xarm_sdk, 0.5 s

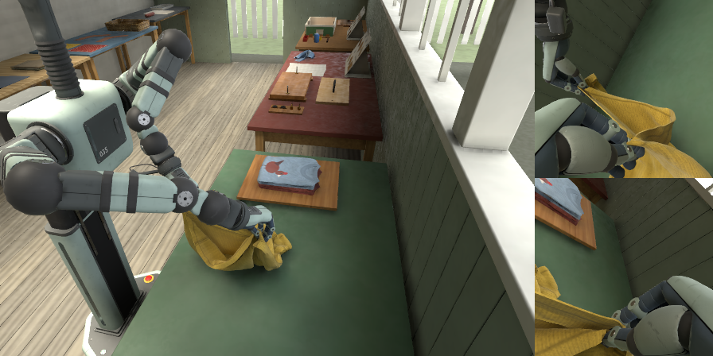R 606 -145 1022, 10 11 -99, 62 77 15, 0, tips 13 34 106, 19 44 106, 3 41 107, -11 38 102. L 390 -90 1017, 9 -4 -100, -90 42 -10, 0, tips 12 -43 103, 18 -40 105, 4 -39 105, -10 -39 103. Base. Camera 765 -716 1610, -19 80 -58, 98 22 -2
right.set_servo_cartesian([606.0, -144.7, 1022.2, 171.3, 0.5, 140.9])
right.set_gripper_position(0)
right.move_thumb(13.4, 34.1, 105.5)
right.move_index(18.9, 43.9, 106.1)
right.move_middle(2.9, 41.4, 106.7)
right.move_ring(-10.9, 38.1, 101.8)
left.set_servo_cartesian([390.1, -90.1, 1017.4, -174.5, 0.0, -115.0])
left.set_gripper_position(0)
left.move_thumb(11.9, -43.3, 103.2)
left.move_index(18.3, -40.4, 104.8)
left.move_middle(3.8, -39.0, 104.8)
left.move_ring(-10.1, -38.7, 102.6)
base.move(0.0, 0.0, 0.0)

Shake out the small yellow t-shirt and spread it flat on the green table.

right.set_servo_cartesian([606.7, -193.3, 965.6, 171.7, 0.5, 138.3])
right.move_thumb(18.1, 73.6, 81.2)
right.move_index(14.5, 19.0, 92.8)
right.move_middle(4.7, 27.6, 98.4)
right.move_ring(-10.9, 37.9, 101.7)
left.set_servo_cartesian([389.1, -140.1, 960.1, -174.6, -0.2, -120.1])
left.move_thumb(18.1, -75.2, 82.2)
left.move_index(14.3, -17.8, 91.2)
left.move_middle(4.2, -28.9, 98.8)
left.move_ring(-10.1, -38.6, 102.6)
